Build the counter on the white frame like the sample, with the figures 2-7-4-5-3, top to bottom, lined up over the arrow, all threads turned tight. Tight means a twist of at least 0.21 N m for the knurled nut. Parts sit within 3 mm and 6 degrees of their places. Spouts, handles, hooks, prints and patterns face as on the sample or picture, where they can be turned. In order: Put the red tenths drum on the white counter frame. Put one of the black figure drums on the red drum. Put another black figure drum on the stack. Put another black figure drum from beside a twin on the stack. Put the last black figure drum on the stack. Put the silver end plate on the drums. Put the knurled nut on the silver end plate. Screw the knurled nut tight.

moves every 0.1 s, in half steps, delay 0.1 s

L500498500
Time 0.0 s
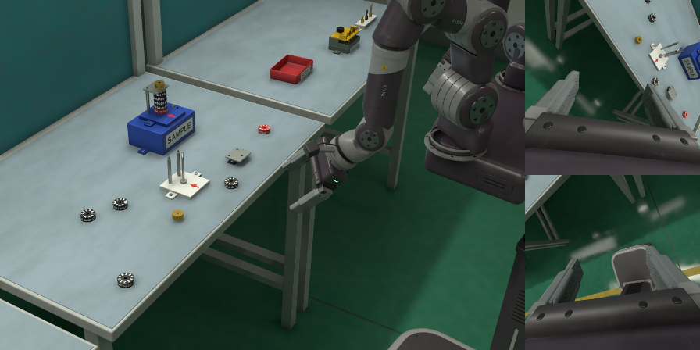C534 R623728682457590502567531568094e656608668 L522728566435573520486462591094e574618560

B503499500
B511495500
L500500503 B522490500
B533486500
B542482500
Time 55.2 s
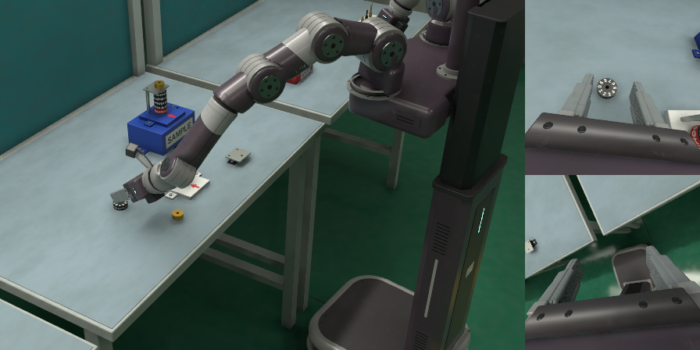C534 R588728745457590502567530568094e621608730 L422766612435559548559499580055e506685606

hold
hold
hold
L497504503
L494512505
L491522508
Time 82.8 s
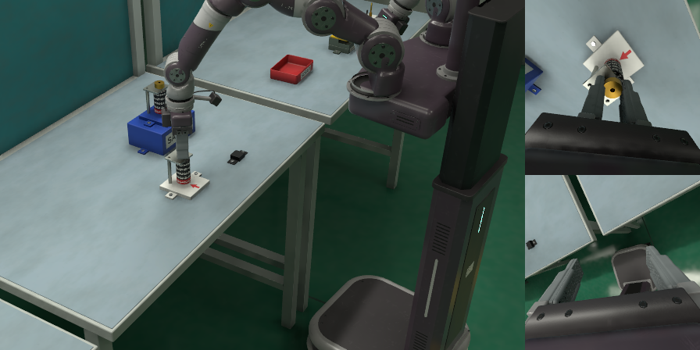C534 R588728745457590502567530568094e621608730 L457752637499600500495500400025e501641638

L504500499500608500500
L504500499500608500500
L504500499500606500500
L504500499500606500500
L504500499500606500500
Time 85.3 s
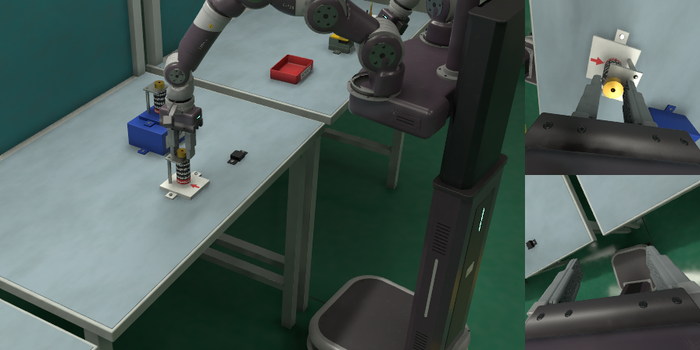C534 R588728745457590502567530568094e621608730 L457753637500600500402500519034e502642638

L502496499500394500500
L503496500500390500500
L503498500500392500500
L503498500500392500500
L503498500500390500500
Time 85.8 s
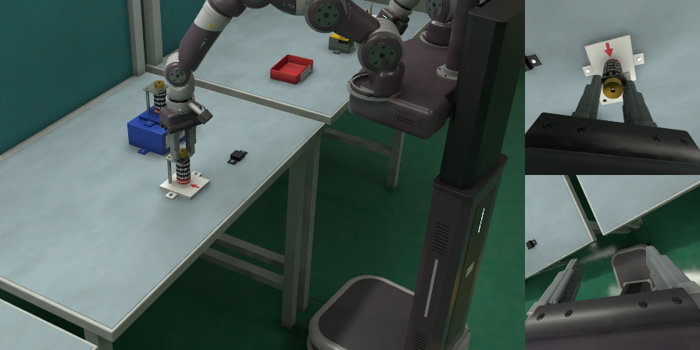C534 R588728745457590502567530568094e621608730 L457753637500600500434500425034e502642638

L503498500500390500500
L503498500500392500500
L503498500500392500500
L503498500500392500500
L503498500500392500500
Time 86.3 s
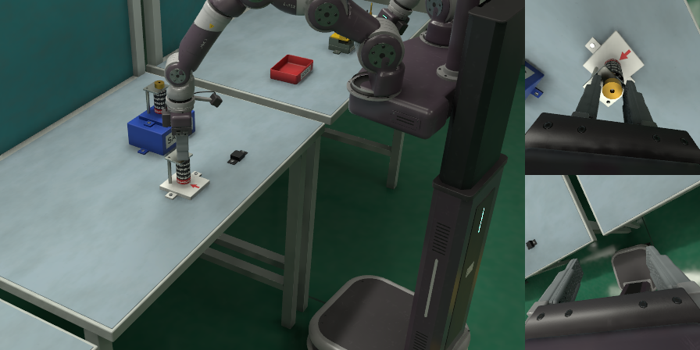C534 R588728745457590502567530568094e621608730 L457753637500600500532500405034e502642638

L503498500500390500500
L503496500500390500500
L502496499500392500500
L500498500500390500500
L501498502500392500500
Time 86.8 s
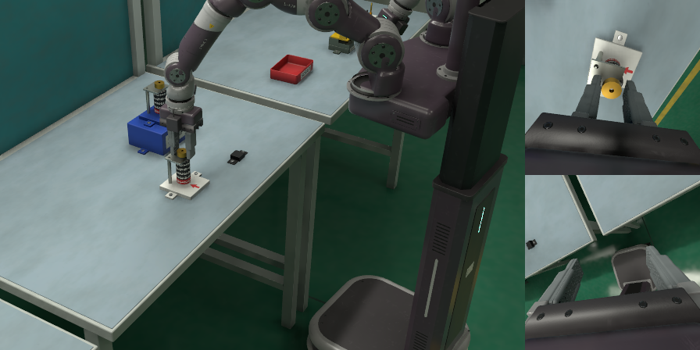C534 R588728745457590502567530568094e621608730 L457753637500600500600500492034e502642638

L503498500500392500500
L503498500500390500500
L503496500498392501500
L503496500498400501466
L503498500500432500500
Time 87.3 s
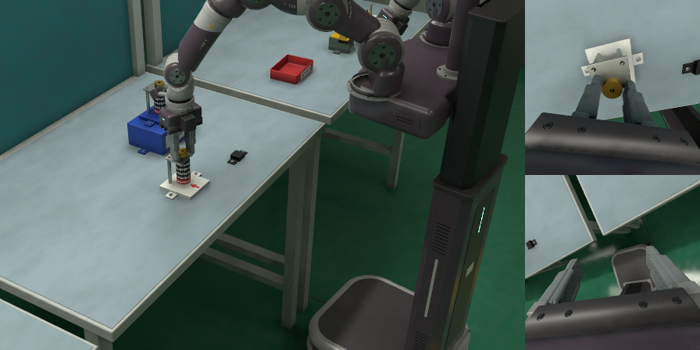C534 R588728745457590502567530568094e621608730 L457752637500600500566500575030e502642638

hold
L503498500500534500500
L503498500500584500500
L503498500500604500500
L503498500500608500500
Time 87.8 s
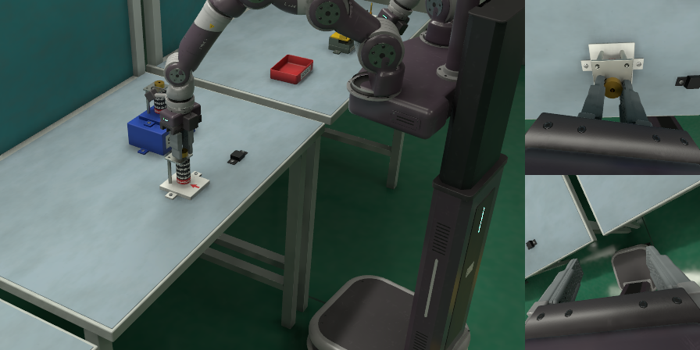C534 R588728745457590502567530568094e621608730 L457752637500600500580500560025e502642638

L503498500500608500500
L503500500500608500500
L503500500500608500500
L503500500500610500500
L503500500500608500500
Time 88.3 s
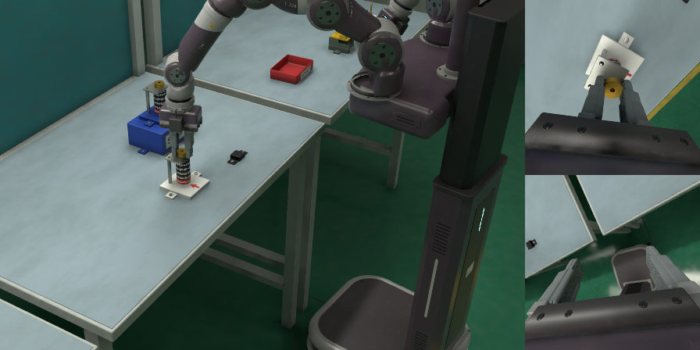C534 R588728745457590502567530568094e621608730 L457752637500600500587500451025e502642638

L503500500502608499500
L503500500502608499500
L503500500500610500500
L503500500500610500500
L503500500500610500500
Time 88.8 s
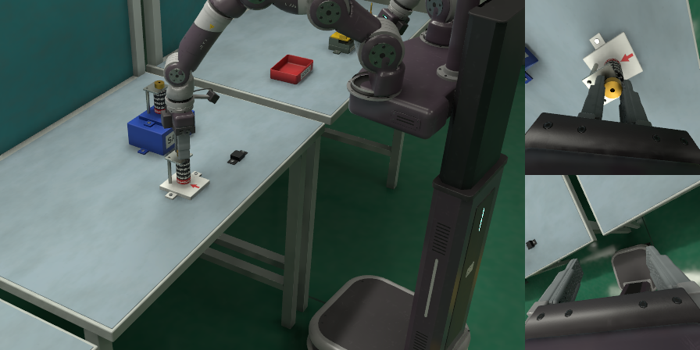C534 R588728745457590502567530568094e621608730 L457753637500600500501500400025e502643638

L503500500501608502500
L503500500501608502500
L503500500500608500500
L503500500500610500500
L503500500500608500500
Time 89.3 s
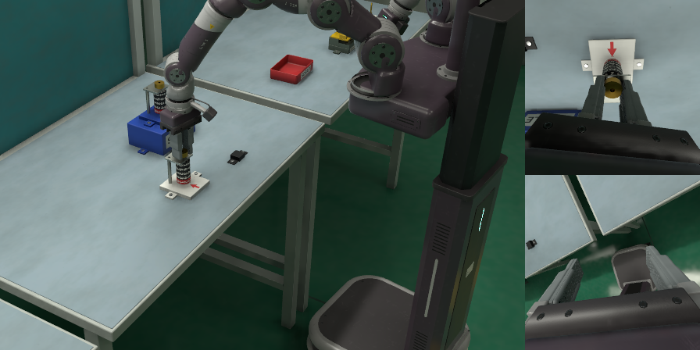C534 R588728745457590502567530568094e621608730 L457753637500600500420500440025e502643638

L503500500500608500500
L504500502502608499500
L504500502502610499500
L504500502500608500500
L503500500500610500500
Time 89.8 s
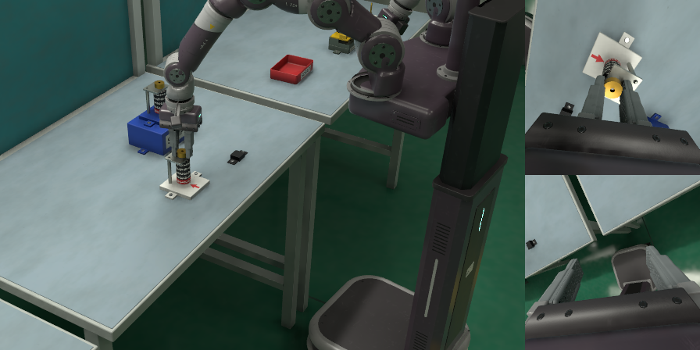C534 R588728745457590502567530568094e621608730 L457753637500600500408500539025e502643638

L503500500502610499500
L503500500502600499500
L504500502500564500500
hold
hold
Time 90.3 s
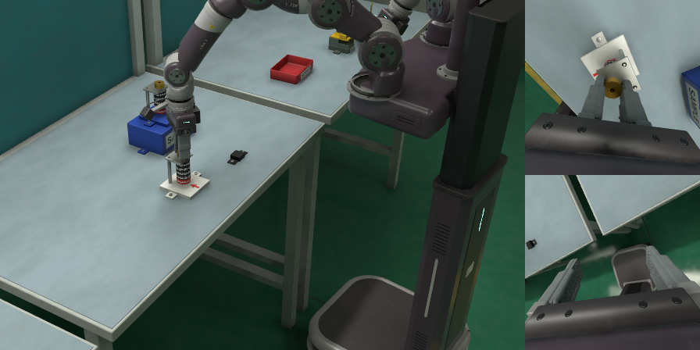C534 R588728745457590502567530568094e621608730 L457753637500600500464500593025e502643638

hold
L503500500500492500510
L503500500500478500509
L503498500500442500500
L503496500500408500500
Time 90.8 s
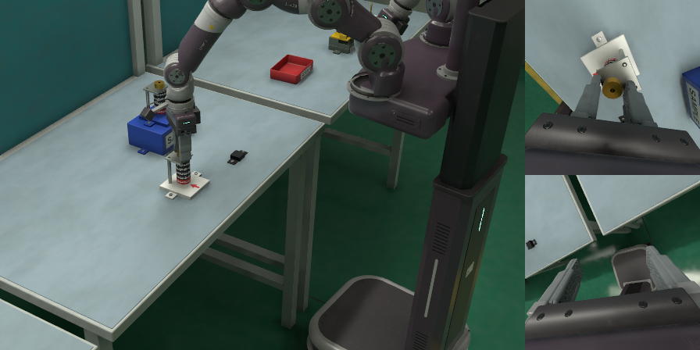C534 R588728745457590502567530568094e621608730 L457753637500600500452500588034e502643638

L503496500500392500500
L503498500500392500500
L503498500500392500500
L503498500500392500500
L503498500499392498500
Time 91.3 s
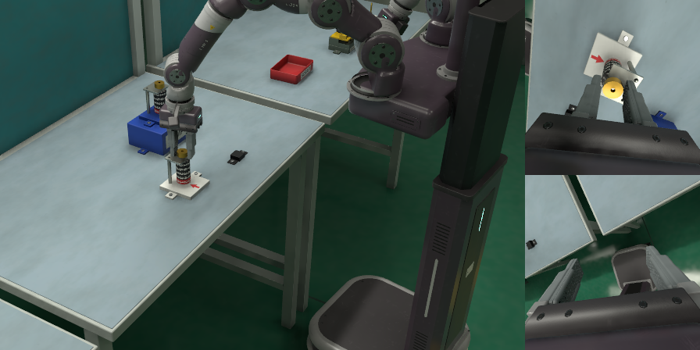C534 R588728745457590502567530568094e621608730 L457753637500600501400500505034e502643638

L503498500499390498500
L503498500498392501500
L502498499498392501500
L502496499500392500500
L503496500500394500500
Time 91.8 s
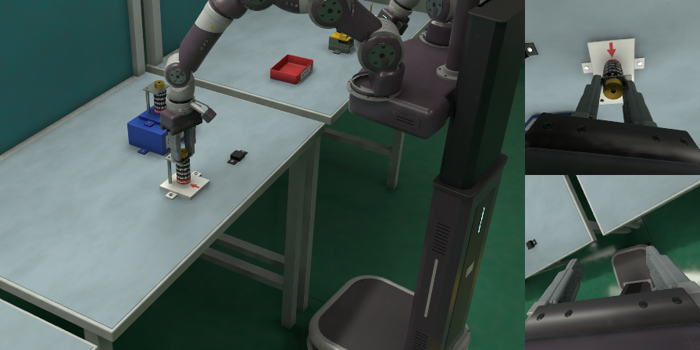C534 R588728745457590502567530568094e621608730 L457753637500600500455500411034e503643638

L501498502500394500500
L501498502500392500500
L503498500500390500500
L503498500500392500500
L503498500500392500500
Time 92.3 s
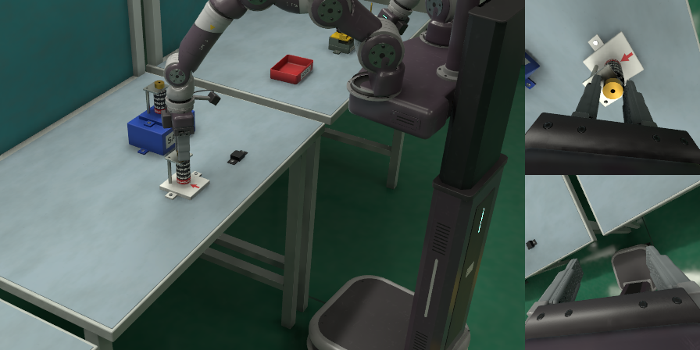C534 R588728745457590502567530568094e621608730 L457753637500600500546500411034e503643638

L503498500500394500500
L502496499500392500500
L503496500500390500500
L503498500500392500500
L503498500500390500500
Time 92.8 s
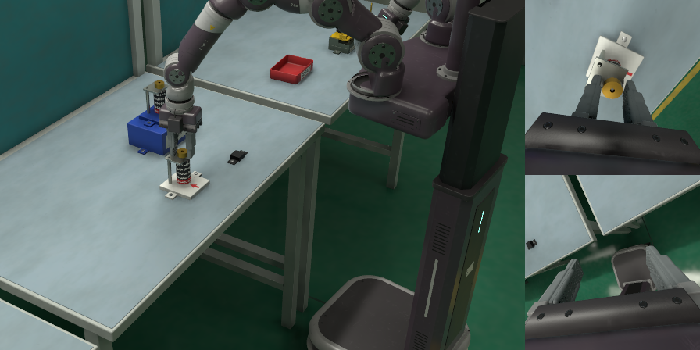C534 R588728745457590502567530568094e621608730 L457753637500600500600500494034e503643638

L503498500500390500500
L503498500498390501500
L502498499497392500500
L503496500500398500466
L503496500500430500500
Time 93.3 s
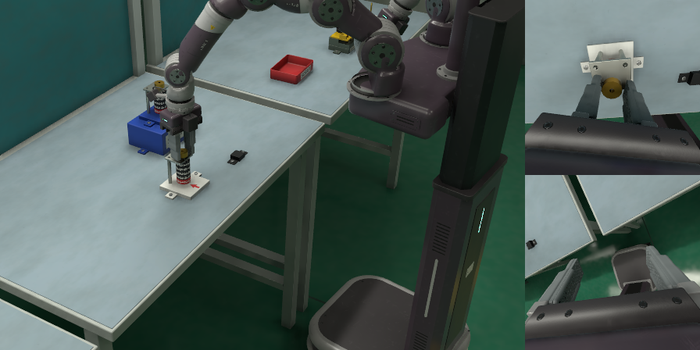C534 R588728745457590502567530568094e621608730 L457753637500600500555500583030e503643638

hold
L503498500500534500500
L503498500500582500500
L503498500500602500500
L503498500500608500500
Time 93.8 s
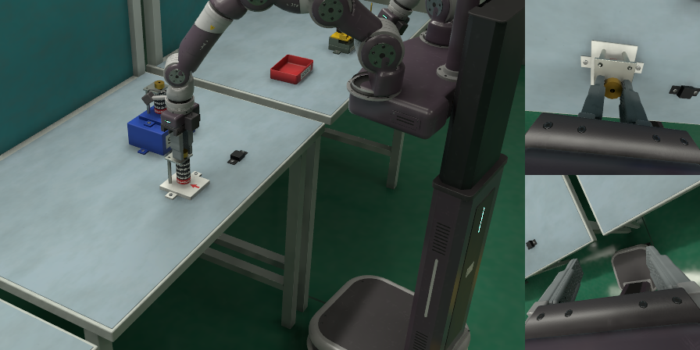C534 R588728745457590502567530568094e621608730 L457753637500600500570500572025e503644638

L503498500501608502500
L503498500501604502500
L503498500500604500500
L504498502500606500500
L504498502500606500500
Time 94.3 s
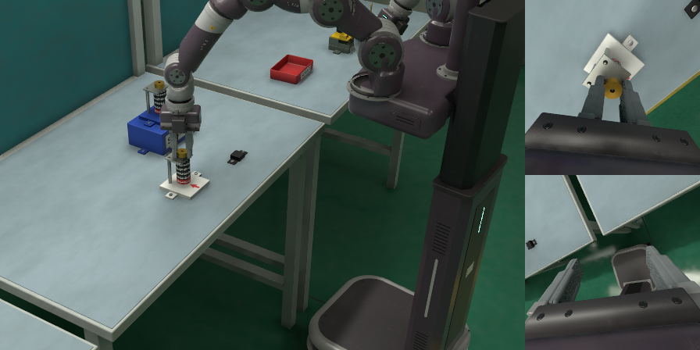C534 R588728745457590502567530568094e621608730 L457753637500600500597500478025e503643638

L504498502500608500500
L503498500502606499500
L503498500502604499500
L503498500500606500500
L504498502501608502500
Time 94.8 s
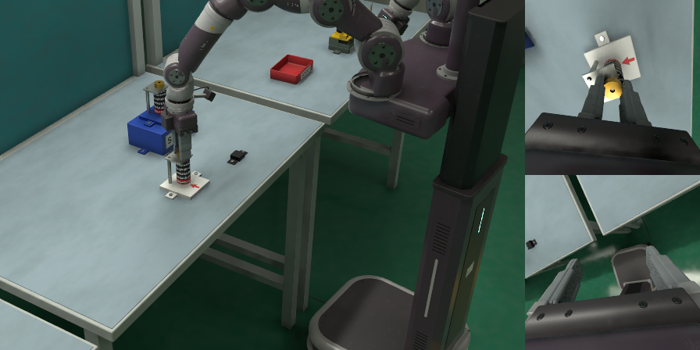C534 R588728745457590502567530568094e621608730 L457753637500600500532500405025e503644638

L504498502501606502500
L504498502500606500500
L503498500500606500500
L503498500502606499500
L503498500502606499500
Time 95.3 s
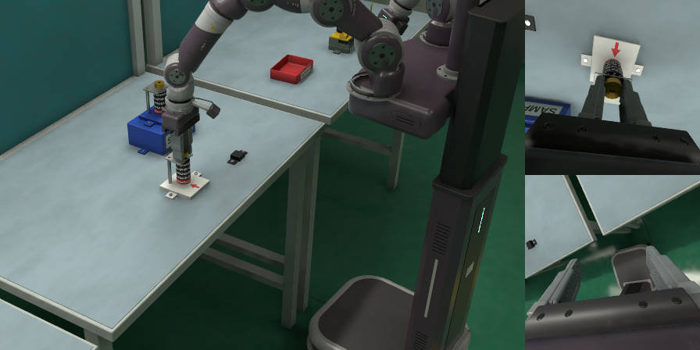C534 R588728745457590502567530568094e621608730 L457753637500600500435500424025e503644638

L503498500500606500500
Re502500499 L503498500501606502500e494494500
L504498502503608500500
L503498500502606499500
L503498500500606500500
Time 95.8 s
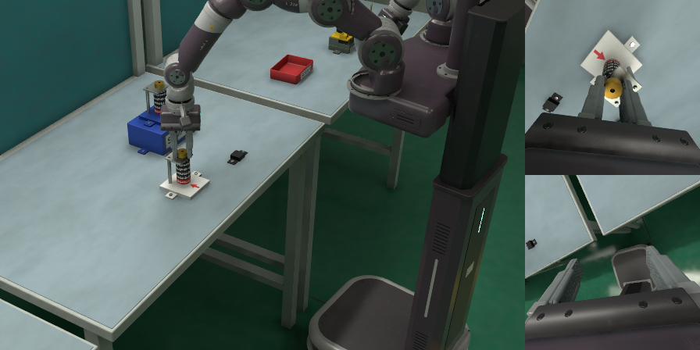C534 R588728745457590502567530568094e621608730 L457753637500600500401500516025e502643638

L503498500500606500500
L503498500500606500500
L503498500500606500500
L503498500500600500500
L503498500500560500500
